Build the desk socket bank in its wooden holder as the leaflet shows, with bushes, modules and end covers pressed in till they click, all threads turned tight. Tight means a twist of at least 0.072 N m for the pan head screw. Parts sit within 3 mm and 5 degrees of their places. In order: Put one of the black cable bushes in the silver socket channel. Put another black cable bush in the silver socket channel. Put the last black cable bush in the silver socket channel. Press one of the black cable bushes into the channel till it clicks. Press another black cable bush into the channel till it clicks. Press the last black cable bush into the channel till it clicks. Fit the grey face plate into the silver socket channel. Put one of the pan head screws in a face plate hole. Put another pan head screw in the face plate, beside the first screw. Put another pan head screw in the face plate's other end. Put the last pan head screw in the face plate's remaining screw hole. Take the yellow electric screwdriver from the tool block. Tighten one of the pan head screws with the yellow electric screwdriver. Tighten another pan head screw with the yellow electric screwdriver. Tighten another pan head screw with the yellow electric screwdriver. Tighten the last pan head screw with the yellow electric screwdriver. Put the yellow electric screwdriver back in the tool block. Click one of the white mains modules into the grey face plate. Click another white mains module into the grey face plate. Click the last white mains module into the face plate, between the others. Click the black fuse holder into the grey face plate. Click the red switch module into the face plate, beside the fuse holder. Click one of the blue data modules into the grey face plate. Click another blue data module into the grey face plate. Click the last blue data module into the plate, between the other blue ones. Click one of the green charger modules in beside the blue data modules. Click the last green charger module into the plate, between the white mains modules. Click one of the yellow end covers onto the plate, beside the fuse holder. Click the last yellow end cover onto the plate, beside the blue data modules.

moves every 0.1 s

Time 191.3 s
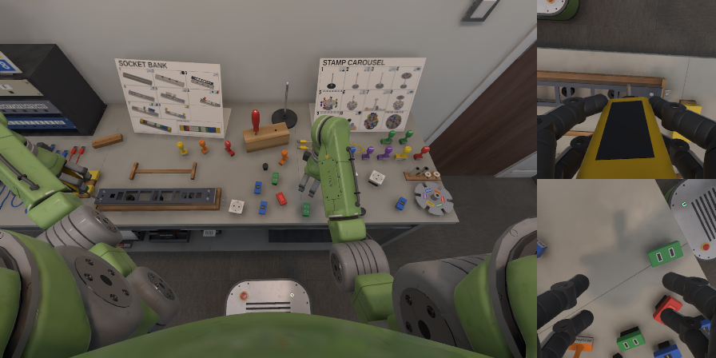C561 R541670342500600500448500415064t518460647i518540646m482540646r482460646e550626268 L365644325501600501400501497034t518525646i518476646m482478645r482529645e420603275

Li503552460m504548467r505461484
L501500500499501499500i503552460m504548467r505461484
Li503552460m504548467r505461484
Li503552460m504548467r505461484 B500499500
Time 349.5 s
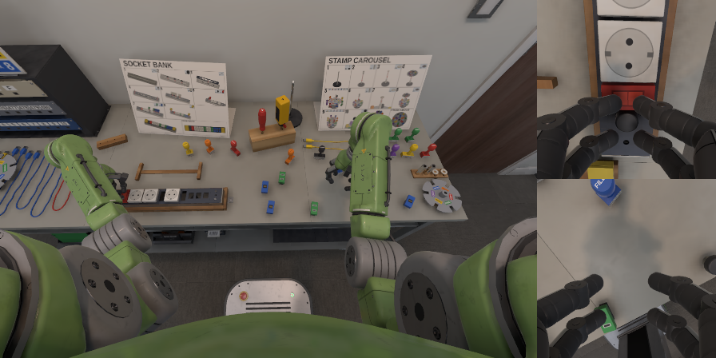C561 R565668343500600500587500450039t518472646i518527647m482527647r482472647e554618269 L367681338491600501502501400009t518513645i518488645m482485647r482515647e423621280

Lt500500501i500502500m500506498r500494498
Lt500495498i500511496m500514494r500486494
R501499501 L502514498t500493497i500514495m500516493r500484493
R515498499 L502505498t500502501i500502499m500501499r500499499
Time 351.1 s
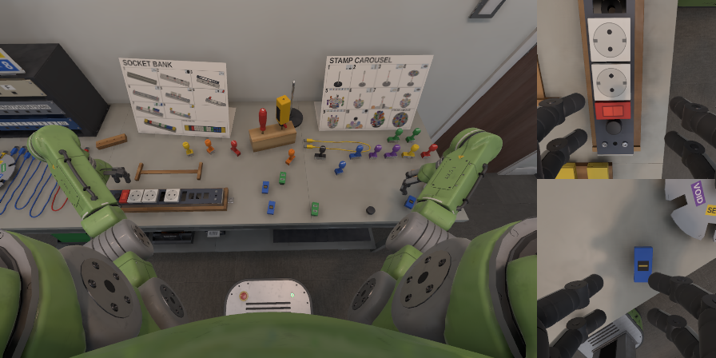C561 R631675334499600499583500444039t518472646i518527647m482527647r482472647e580614277 L378667332500600500498500400074t518545646i518455647m482455647r482545647e428616274

R516532497
R506519499501501499500
R501507500
hold
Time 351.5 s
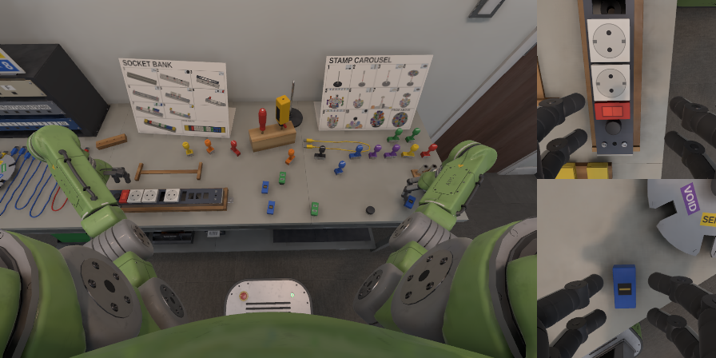C561 R635684333500600500582500442039t518472646i518527647m482527647r482472647e582617277 L378667332500600500498500400074t518545646i518455647m482455647r482545647e428616274

hold
hold
hold
R499506500
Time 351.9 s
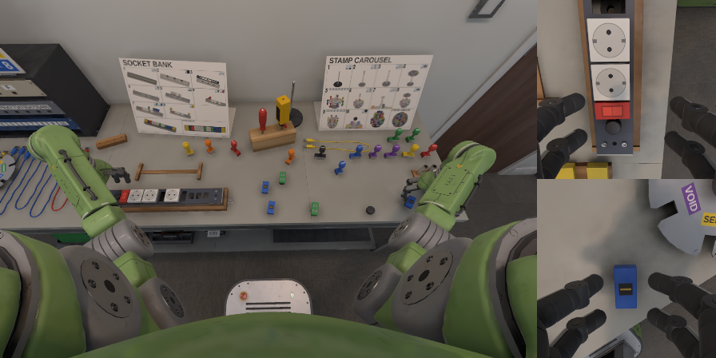C561 R635684333500600500582500443039t518472646i518527647m482527647r482472647e582617277 L378667332500600500498500400074t518545646i518455647m482455647r482545647e428616274

R498513500
R499515499
R500512499
R500507499
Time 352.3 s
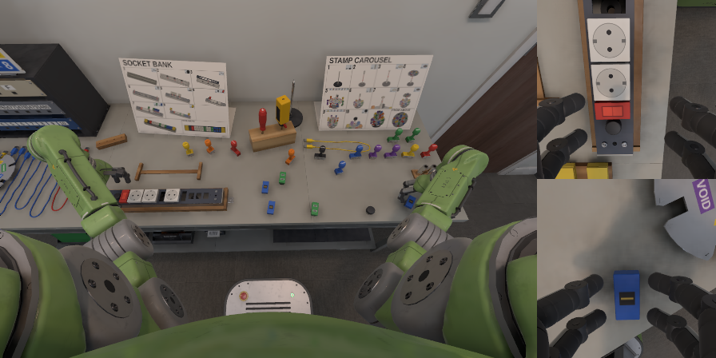C561 R635690334500600500582500443039t518472646i518527647m482527647r482472647e582619278 L378667332500600500498500400074t518545646i518455647m482455647r482545647e428616274

hold
hold
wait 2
Rt500502500i500496500m500496500r500503500
Rt500505500i500494500m500494500r500506500
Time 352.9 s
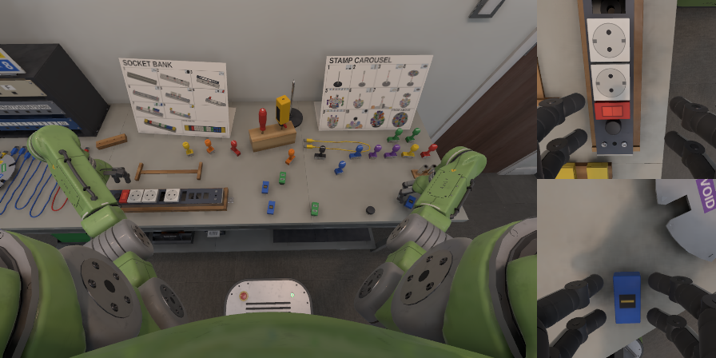C561 R635691334500600500582500443038t518473646i518527647m482526647r482473647e582619278 L378667332500600500498500400074t518545646i518455647m482455647r482545647e428617274

Ri500494500m500494500
Rt500505500i500494499m500494499r500506499
Rt500505500r500505499
Rt500503499i500494498m500494498r500506498
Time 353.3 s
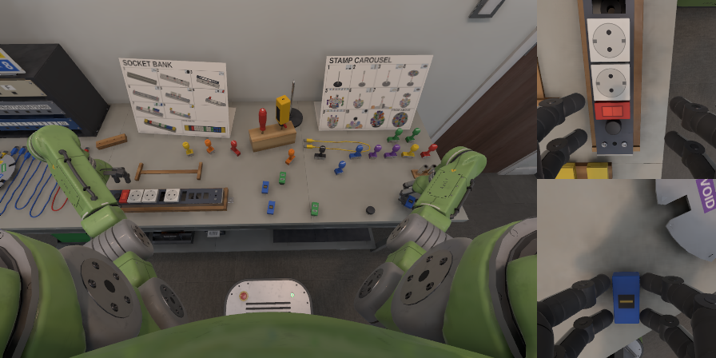C561 R635691334500600500582500443024t518480646i518519646m482519646r482480646e582619278 L378667332500600500498500400074t518545646i518455647m482455647r482545647e428617274

Rt500515494i500477491m500477491r500522491
R500497499t500524488i500465481m500465481r500534482
R500482499t500526487i500464479m500463479r500537479
R500465499500499500500t500525488i500466481m500465480r500536480
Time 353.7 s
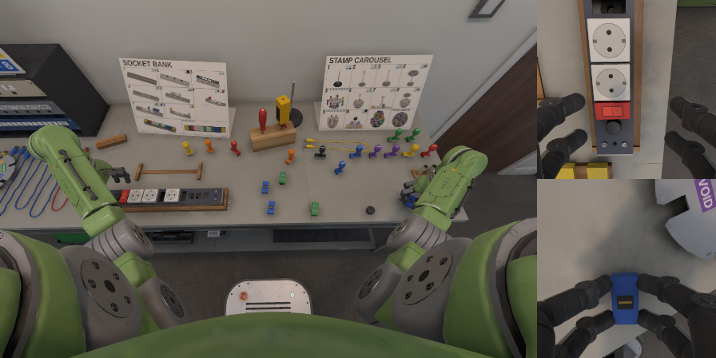C561 R635688333500600500582500443018t518482645i518516645m482516645r482482645e582619277 L378667332500600500498500400074t518545646i518455647m482455647r482545647e428616274

R495450500500498500500t500524489m500466481r500535481
R487445501499497500500t500523489i500467482r500534482
R469455504499494500500t500522489i500468482m500467482
R451470507499491501500t500522490i500469483m500468483r500533483
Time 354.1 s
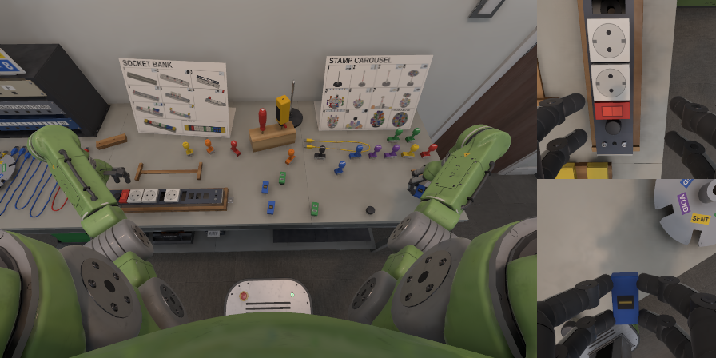C561 R629668335501600500585499447018t518482645i518516645m482516645r482482645e578613276 L378667332500600500498500400074t518545646i518455647m482455647r482545647e428617274

R440484509499489501500t500521490
R437489510500489501500
R436494509500489501500r500532483
R436495509500488501500
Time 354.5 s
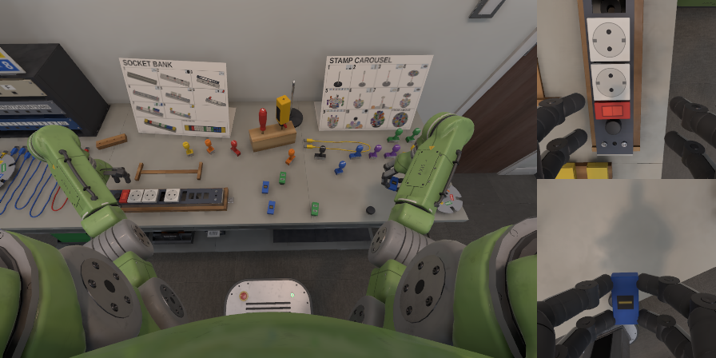C561 R604663338501600501592499460018t518482645i518516645m482516645r482482645e567613271 L379667332500600500498500400074t518545646i518455647m482455647r482545647e428617274

R436497509499488501500
R436499510499489501500
R436501510500489501500
R436502510500489502500
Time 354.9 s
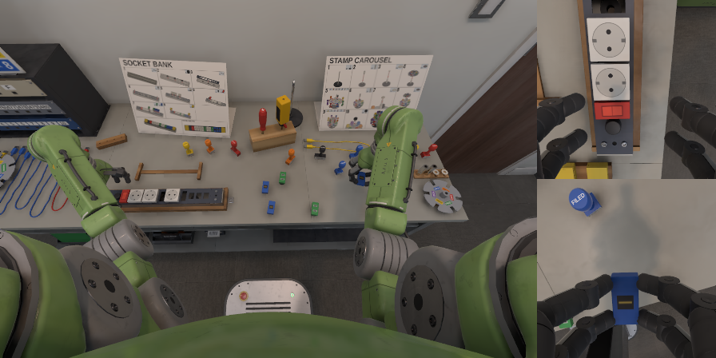C561 R578663343502600500597498475018t518482645i518516645m482516645r482482645e558614269 L378667332500600500498500400074t518545646i518455647m482455647r482545647e428617274

R436504509500489502500
R436505509500489501500
R437507508500488501500
R440508508500489501500
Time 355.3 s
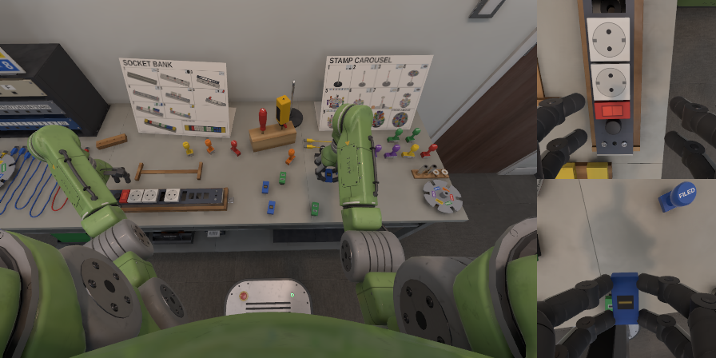C561 R552665347501600500600499491018t518482645i518516645m482516645r482482645e552615271 L379667332500600500498500400074t518545646i518455647m482455647r482545647e428617274

R449507507500491501500
R461505506501493501500
R478503502
R492500500
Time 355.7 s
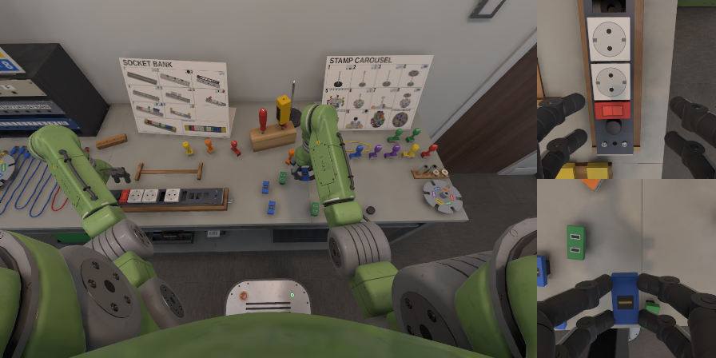C561 R535667349501600500600499501018t518482645i518516645m482516645r482482645e548616274 L379668331500600500498500400074t518545646i518455647m482455647r482545647e429617274

hold
hold
hold
hold
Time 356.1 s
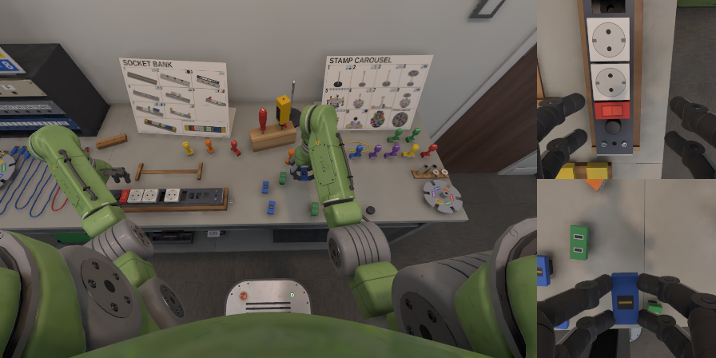C561 R535667350500600500600500501018t518482645i518516645m482516645r482482645e548616274 L379667332500600500498500400074t518545646i518455647m482455647r482545647e428617274

R502500499
hold
R502500499
hold
hold
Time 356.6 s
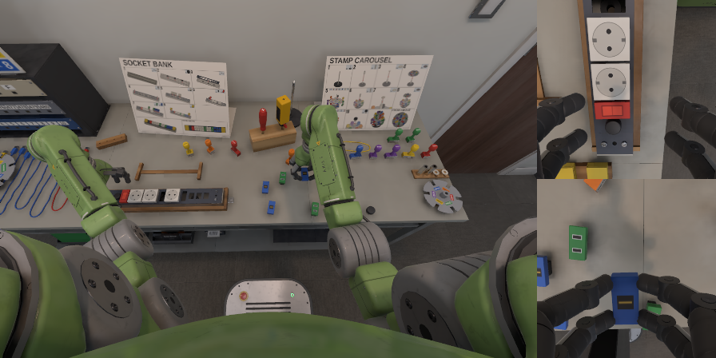C561 R535667350500600500600500501018t518482645i518516645m482516645r482482645e548616274 L379667332500600500498500400074t518545646i518455647m482455647r482545647e428617274

hold
B500502500
B499508500
B498517500
B497526500
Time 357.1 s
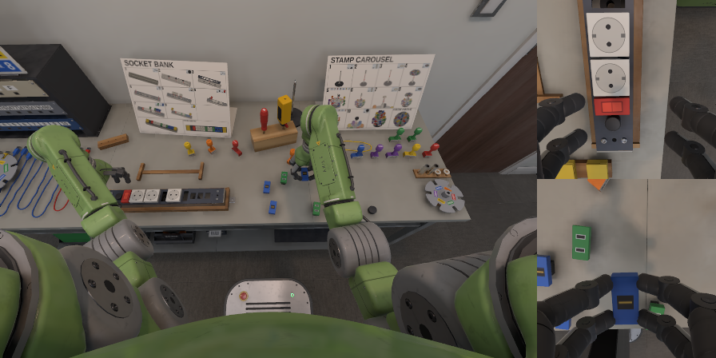C561 R534668349500600500600500501018t518482645i518516645m482516645r482482645e546616274 L378667331499600500498500400074t518545646i518455647m482455647r482545647e427617273

B496535500
B495543500
B494549500
B493555500
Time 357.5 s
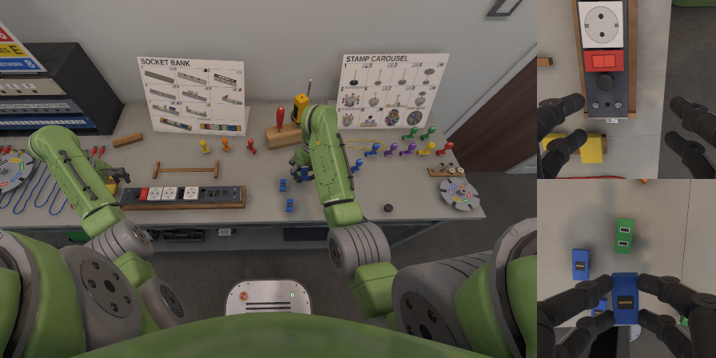C561 R535667350500600500600500501018t518482645i518516645m482516645r482482645e547616274 L378667331500600500498500400074t518545646i518455647m482455647r482545647e428617274

B493559500
B493562500
B492563500
B492563499
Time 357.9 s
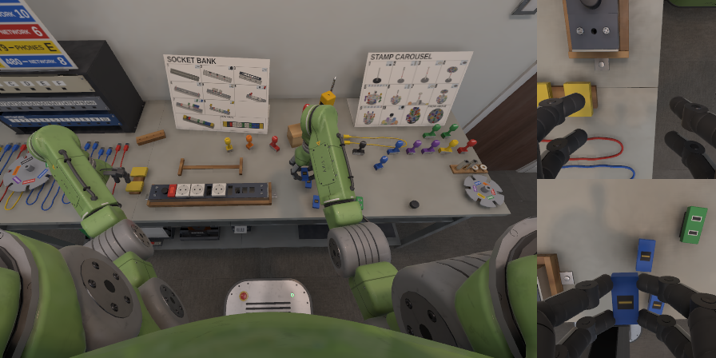C561 R535667350500600500600500501018t518482645i518516645m482516645r482482645e548616274 L378667332500600500498500400074t518545646i518455647m482455647r482545647e428617274

B493562499
B493560500
B493556500
B494551500
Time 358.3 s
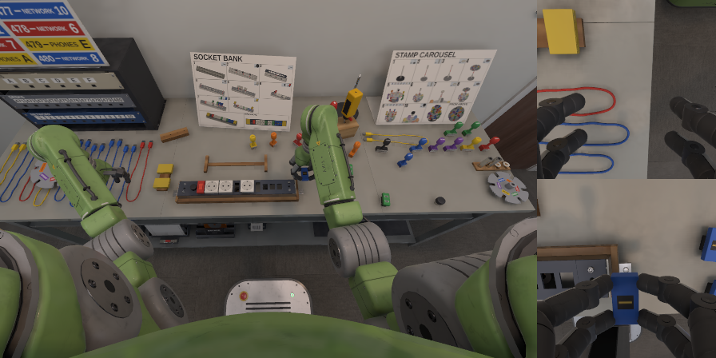C561 R536667350501600500600499501018t518482645i518516645m482516645r482482645e549616274 L379668332500600500498500400074t518545646i518455647m482455647r482545647e429616274

B495545500
B495537500
B496529500
B498520500
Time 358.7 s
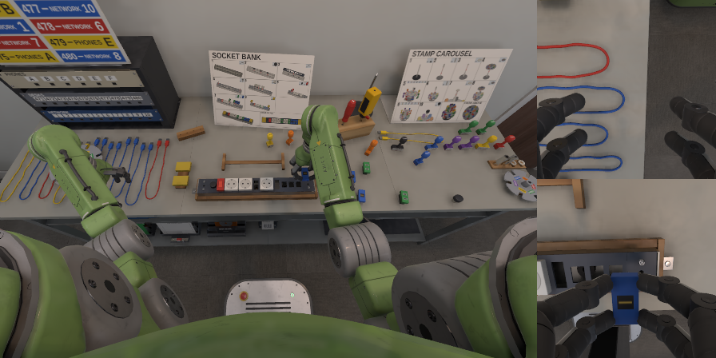C561 R536667350501600500600499501018t518482645i518516645m482516645r482482645e550616274 L380668332500600500498500400074t518545646i518455647m482455647r482545647e430616274

B499511500
hold
hold
hold
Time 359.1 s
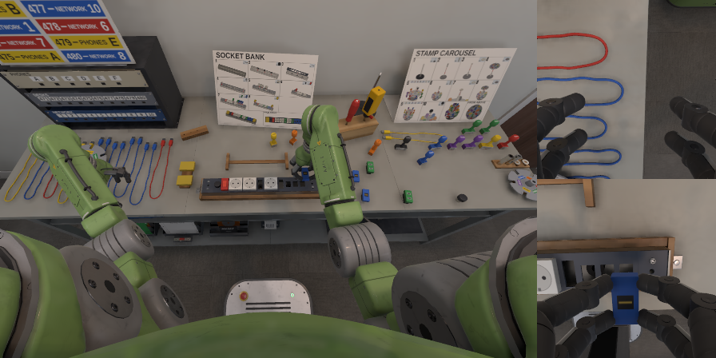C561 R536667350500600500600500501018t518482645i518516645m482516645r482482645e548616274 L379667332500600500498500400074t518545646i518455647m482455647r482545647e429616274

hold
hold
hold
hold
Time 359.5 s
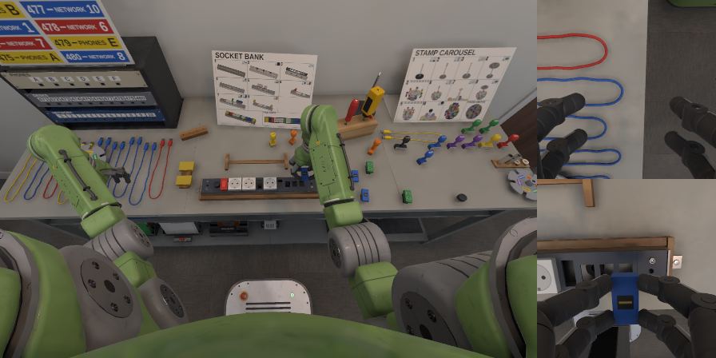C561 R535667350500600500600500501018t518482645i518516645m482516645r482482645e548616274 L379668332500600500498500400074t518545646i518455647m482455647r482545647e429617274

hold
hold
R502513500
R502525500
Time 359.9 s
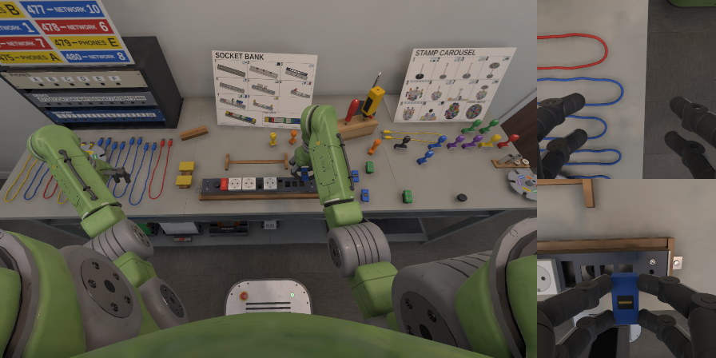C561 R535669350500600500600500501018t518482645i518516645m482516645r482482645e548617274 L379667332500600500498500400074t518545646i518455647m482455647r482545647e428617274

R502528499500500501500
R502522500
R501513500
R501504499
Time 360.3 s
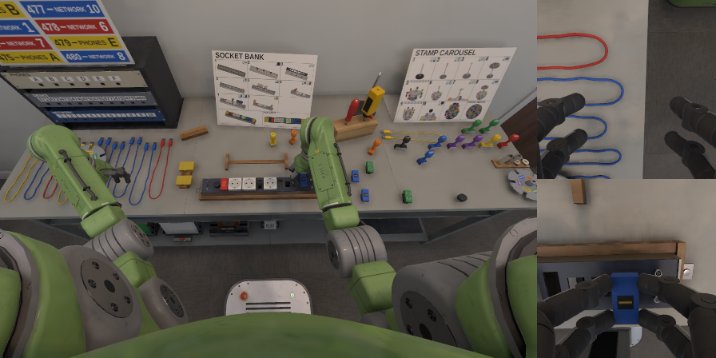C561 R536679350500600500600500501018t518482645i518516645m482516645r482482645e548621274 L379667332500600500498500400074t518545646i518455647m482455647r482545647e429617274

hold
hold
R500500499
R500502498
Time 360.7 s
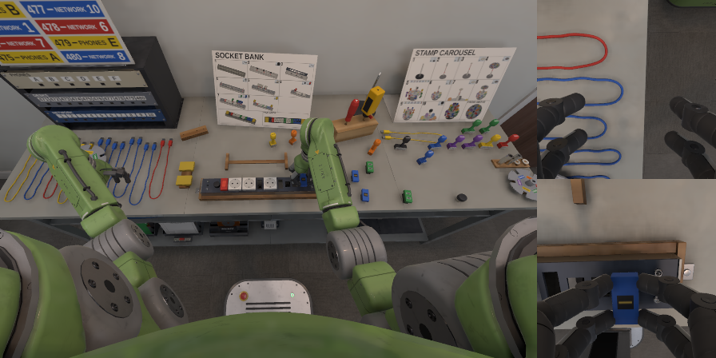C561 R536679350500600500600500501018t518482645i518516645m482516645r482482645e548621274 L379667332500600500498500400074t518545646i518455647m482455647r482545647e429617274

R500505498
R500508499
hold
R501502499
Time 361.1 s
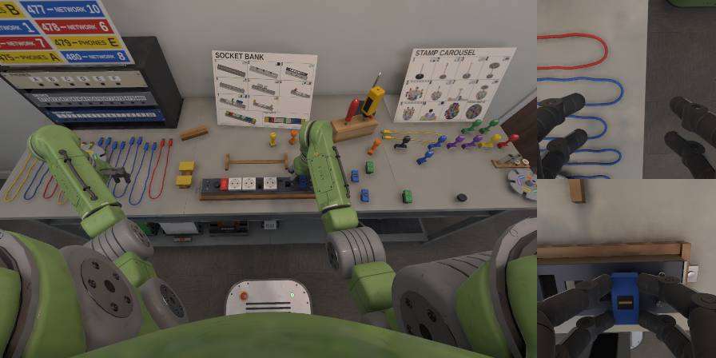C561 R535681350500600500600500501018t518482645i518516645m482516645r482482645e548622274 L379667332500600500498500400074t518545646i518455647m482455647r482545647e428617274

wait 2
Rt500511496i500483493m500482493r500518493
Rt499500500i500499500m500499500r500501500
Rt500499500i500501500m500501500r500499500
Rt500499500i500501500m500501500r500499500
Rt500499500i500501500m500501500r500499500
Rt500498500i500501500m500501500r500499500
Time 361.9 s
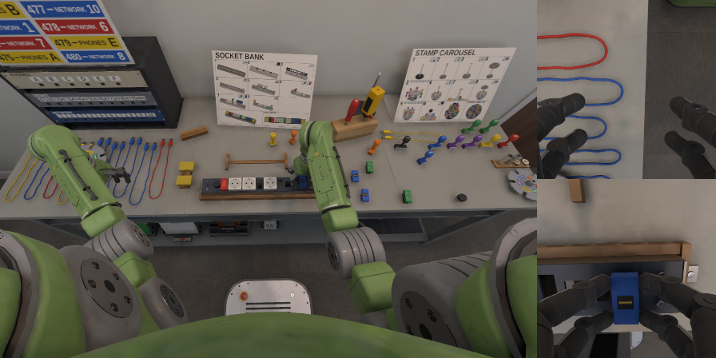C561 R535681350500600500600500501023t518480646i518518646m482519646r482480646e548622274 L379667332500600500498500400074t518545646i518455647m482455647r482545647e429617274

Ri500501500r500499500
hold
Rt500501500i500501500m500501500
Rt501500500i500504500m500504500r500498500
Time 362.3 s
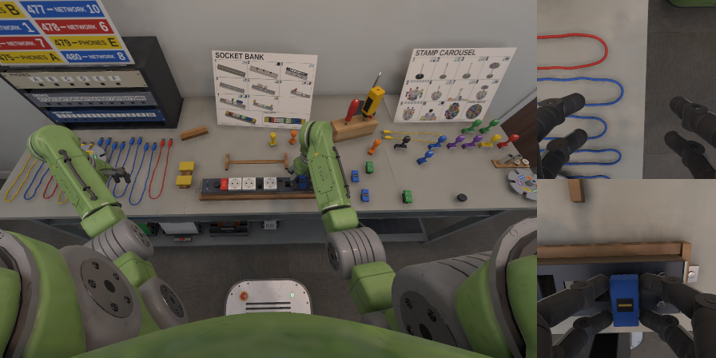C561 R535681350500600500600500501025t518478646i518519646m482519646r482479646e548622273 L379667332500600500498500400074t518545646i518455647m482455647r482545647e429617274

Rt500499500
Rt500498501i500503501r500498501
R501497499i500502501
R501493499m500501501
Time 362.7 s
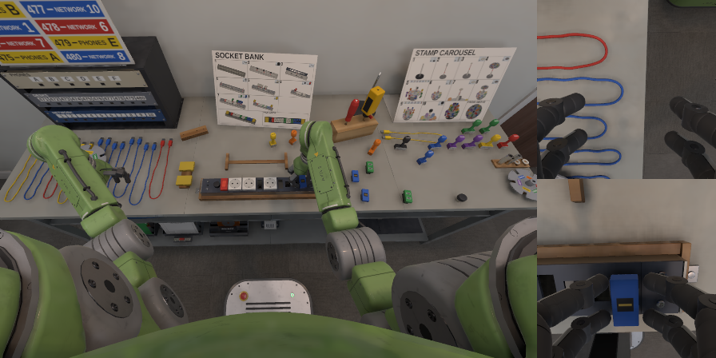C561 R535681350500600500600500501031t518477646i518523647m482523646r482477647e548622273 L379667332500600500498500400074t518545646i518455647m482455647r482545647e429617274

R501490499t500499500r500499500
R500490499m500501500
R500492499
R501496499
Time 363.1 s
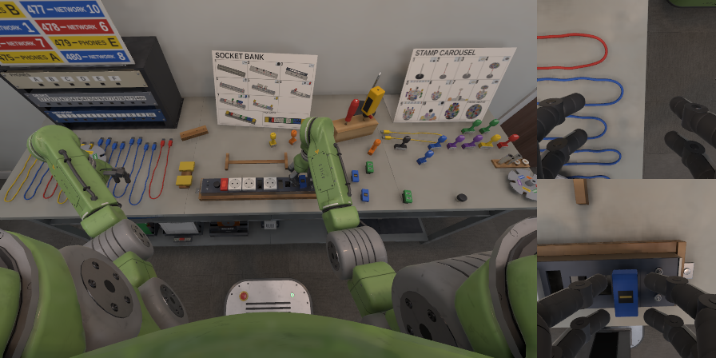C561 R535677350500600500600500501032t518476646i518524647m482524646r482476647e548621274 L379667332500600500498500400074t518545646i518455647m482455647r482545647e429617274

hold
hold
hold
R501499499t500505500i500495500m500496500r500505500
R500498499500499500500
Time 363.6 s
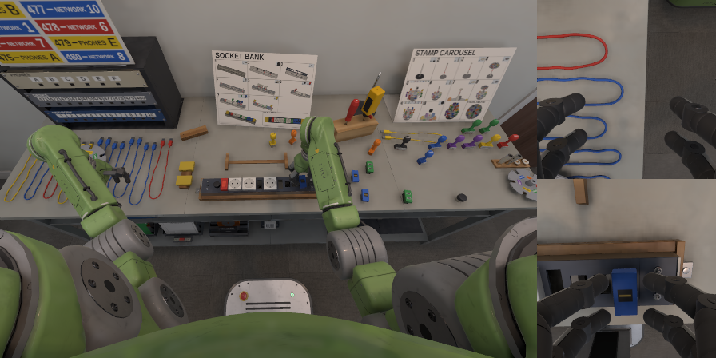C561 R535677350500600500600500501027t518479646i518521647m482522646r482478647e548620274 L379667332500600500498500400074t518545646i518455647m482455647r482545647e428617274

Rt500504500i500495500m500496500r500505500
Rt500504500i500495500m500496500r500505500
R501498499t500504500i500495500m500496500r500505500
Rt500504500i500495500m500496500r500505500
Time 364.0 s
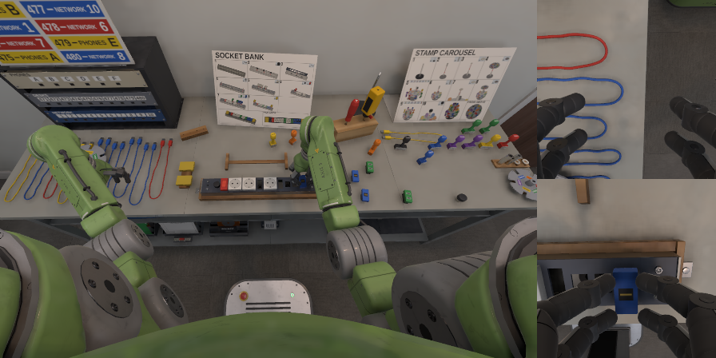C561 R535677350500600500600500502016t518484646i518515647m482518646r482484647e548620274 L379667332500600500498500400074t518545646i518455647m482455647r482545647e429617274

R501499500t500504500i500494500m500496500r500505500
R501501500t500504500i500495500m500496500r500505500
R501506499t500504500i500494500m500496500r500505500
R501511498t500504500i500494500m500496500r500505500
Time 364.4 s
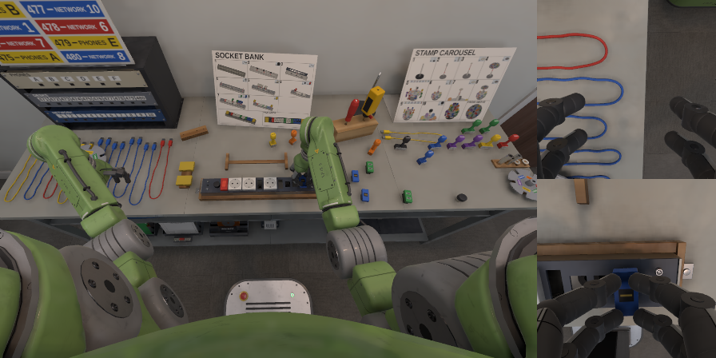C561 R535678350500600500600500502005t518489646i518509647m482513646r482490647e548620274 L379667332500600500498500400074t518545646i518455647m482455647r482545647e429617274

R500513499t500504500i500494500m500495500r500505500
R501516498t500504500r500505500
R501517498t500504500m500496500r500504500
R501520498t500504500m500496500
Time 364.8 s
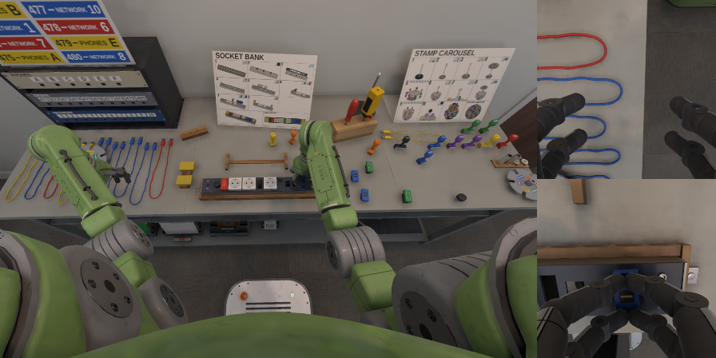C561 R535681351500600501600500502000t518492647i518506647m482509646r482495646e548622275 L379668332500600500498500400074t518545646i518455647m482455647r482545647e429617275

R501517498t500504500m500496500
hold
hold
Rm500495500
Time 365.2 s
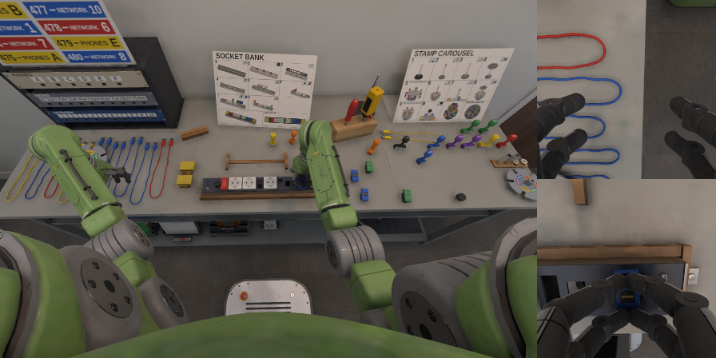C560 R535681352500600502600500502000t518493647i518506647m482509646r482495646e548622276 L379667333500600500498500400074t518545646i518455647m482455647r482545647e429617276

R502515497t500498499i500503499m500499500r500496500
R502507497t500491499i500510499m500506500r500489500
R503495498t500484499i500518499m500513500r500481500
R506478499t500477500i500524500m500522501r500474500
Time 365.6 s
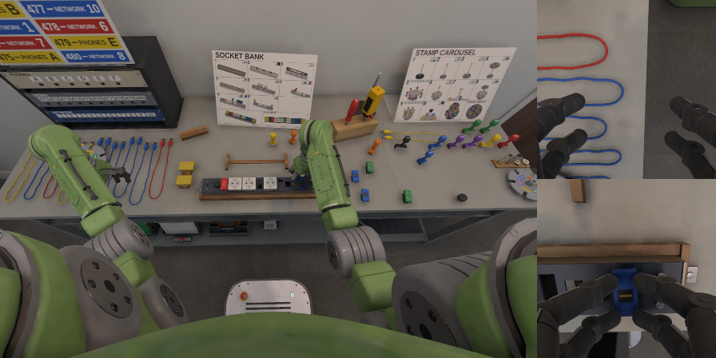C561 R536680350500600500600500502021t518481646i518518646m482516646r482482646e548622274 L379668332500600500498500400074t518545646i518455647m482455647r482545647e428616273

R513465501500501500500t500482500m500519500
R533469504500502500500t500494500i500507500m500509500r500493500
R553480508500503500500t500501501i500500501m500501500r500501501
R563490512500504500500t500503501
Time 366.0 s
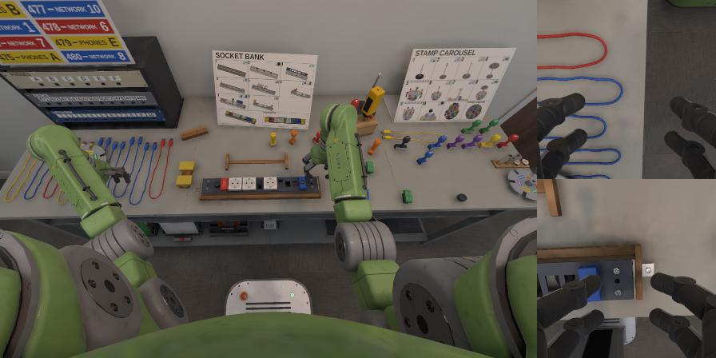C561 R551669353499600500600501499042t518471647i518529646m482529646r482471646e552617276 L379667332500600500498500400074t518545646i518455647m482455647r482545647e429617274

R566497514500504499500
R565501514500504499500i500499500
R564505513500503499500
R558516511500503499500
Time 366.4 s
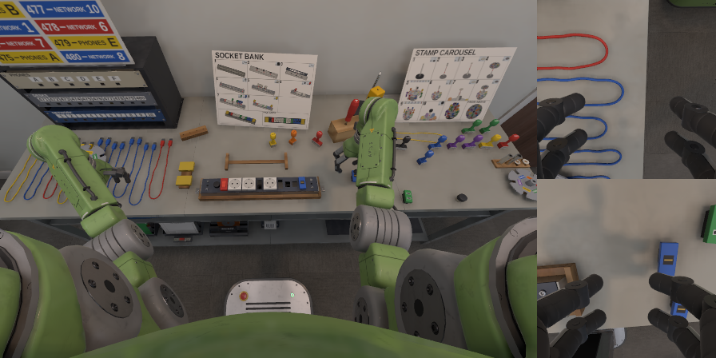C561 R577670359500600500600500494040t518472647i518528647m482528646r482472647e560614282 L378667331500600500498500400074t518545646i518455647m482455647r482545647e428616273

R549528509500503499500
R532535505501503499500
R517534503501503499500
R507522501
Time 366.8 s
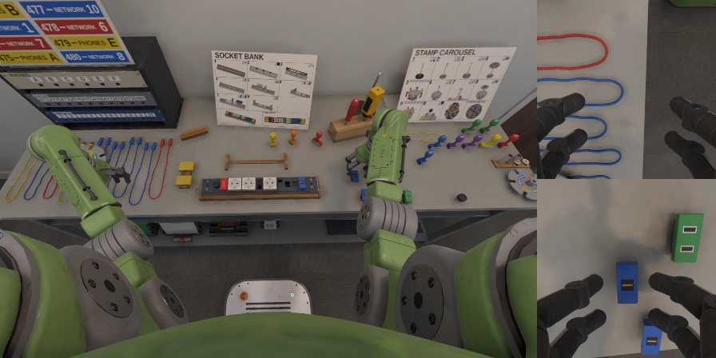C561 R589684361500600499599500490040t518472647i518528647m482528646r482472647e566617288 L378667331500600500498500400074t518545646i518455647m482455647r482545647e428616273

hold
hold
hold
hold
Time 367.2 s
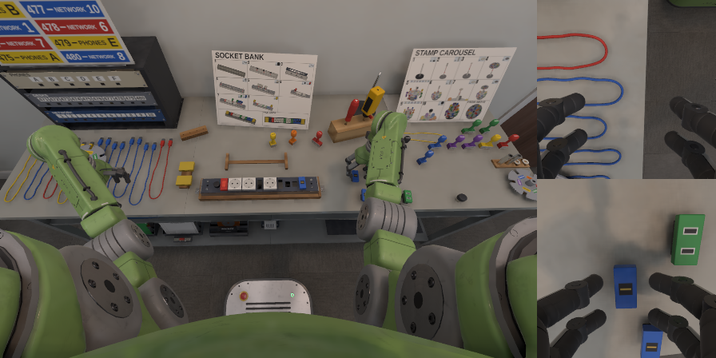C561 R590684361500600500599500490040t518472647i518528647m482528646r482472647e566618288 L378667331500600500498500400074t518545646i518455647m482455647r482545647e428617274

hold
R499500499
hold
hold
hold
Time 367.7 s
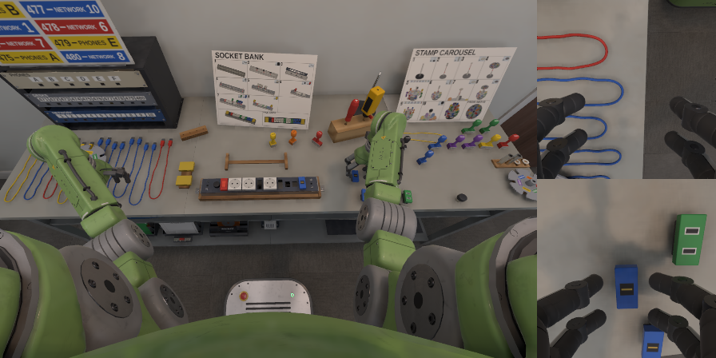C561 R589684361500600500599500490040t518472647i518528647m482528646r482472647e566618288 L378667331500600500498500400074t518545646i518455647m482455647r482545647e428617274

R500506499
R501513499
R501516499500499501500
R500513499
